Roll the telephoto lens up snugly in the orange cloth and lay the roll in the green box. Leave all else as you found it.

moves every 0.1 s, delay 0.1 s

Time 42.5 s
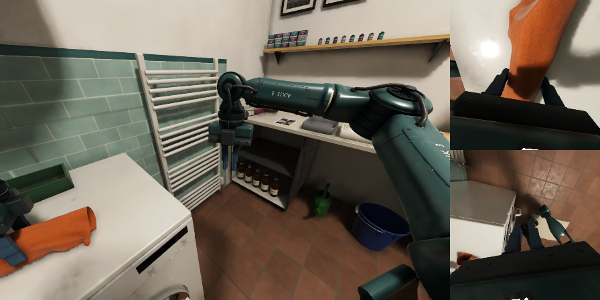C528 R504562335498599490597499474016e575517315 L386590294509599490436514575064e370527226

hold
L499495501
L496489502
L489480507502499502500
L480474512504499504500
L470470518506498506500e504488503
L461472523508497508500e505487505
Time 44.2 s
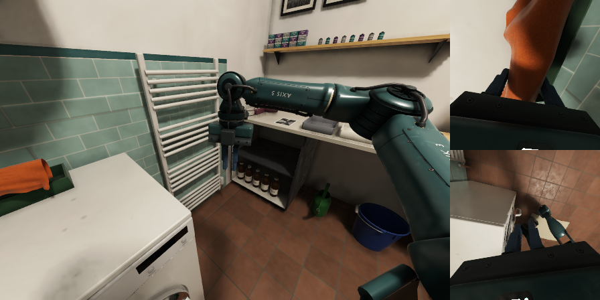C528 R504562335498600490597499474016e575517315 L335571323475594521430467563064e377524242

L470498518506498506500
L480498512504499504500
L491497506
L497498502501500501500
hold
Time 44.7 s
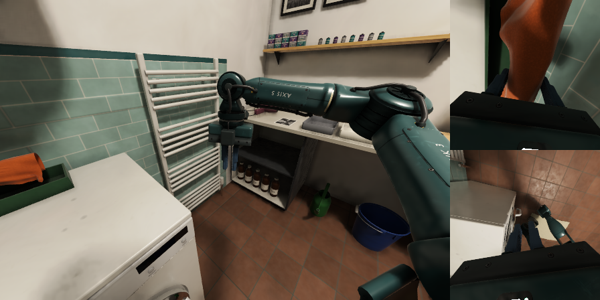C528 R504562335498600490597499474016e575517315 L320571332466590529432456558064e383529255

hold
hold
hold
L501497499
hold
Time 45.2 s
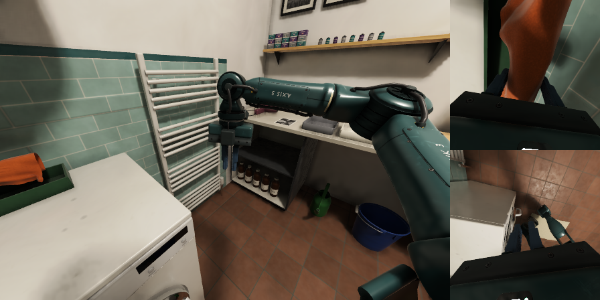C528 R504562335498599490597499474016e575517315 L320571332466590529432455558064e383529256

hold
hold
hold
L499502501501500501500
L498508502
L497516502
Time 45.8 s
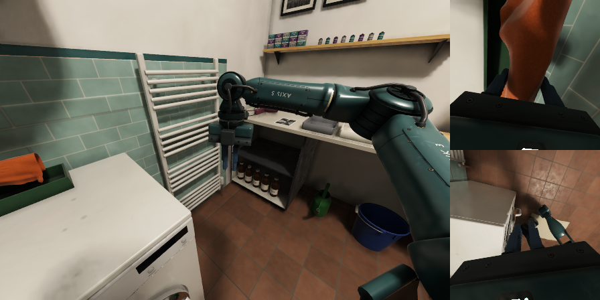C528 R504562335498599490597499474016e575517315 L320572332466589530432455558064e383529255

L498522503
L499525502
L500524501
L499519499
L500514499
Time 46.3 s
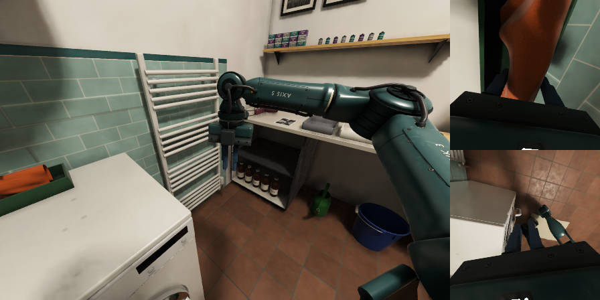C528 R504562335498599490597499474016e575517315 L319584333466589530432455558064e382535255

L500509499
L500505500
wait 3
L500499500
hold
hold
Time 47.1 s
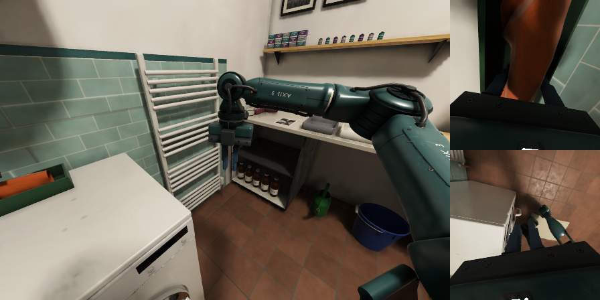C528 R504562335498599490597499474016e575517315 L319588333465589530432454558064e382537255

hold
L500498500
hold
hold
hold
L500500500500500500512
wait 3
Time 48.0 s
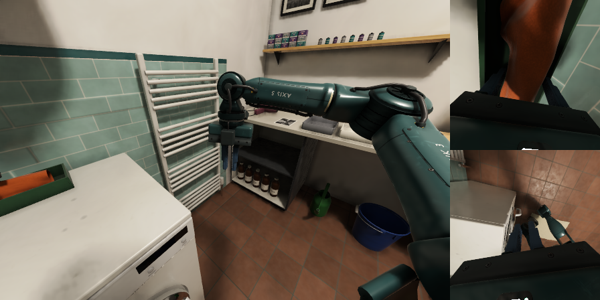C528 R504562335498600490597499474016e575517315 L319588333465589530432454558076e382537256

hold
L502497499
L504493497
L507483493
L511473490500499500500
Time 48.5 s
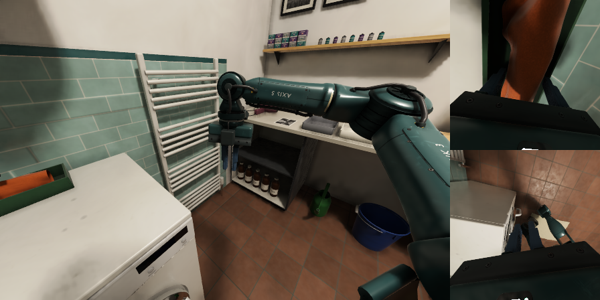C528 R504562335498599490597499474016e575517315 L320586332465589530432455558076e381536254

L516464486
L520462483500500500500
L525464478
L528470475500500500533
L530477474
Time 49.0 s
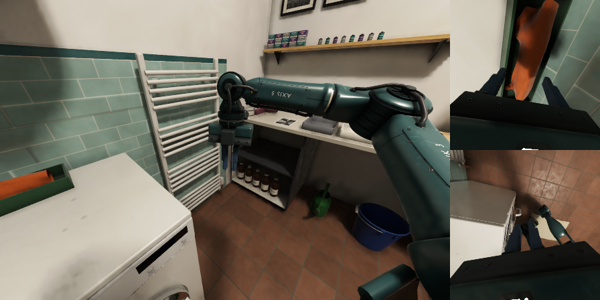C528 R504562335498599490597499474016e575517315 L330568323465589530432454557076e374525238

L529483475
L523489480
L516494486
L509498493
hold
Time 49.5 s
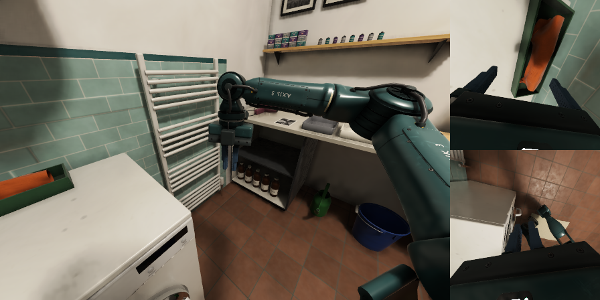C528 R504562335498599490597499474016e575517315 L342561313465589530432454557109e371522223

hold
hold
L500500500
hold
hold
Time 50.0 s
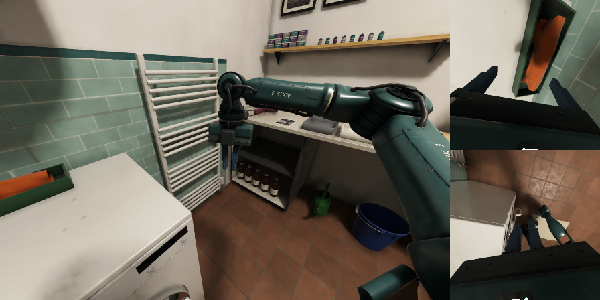C528 R504562335498600490597499474016e575517315 L342561313465589530432454557109e371522222

hold
hold
hold
hold
hold
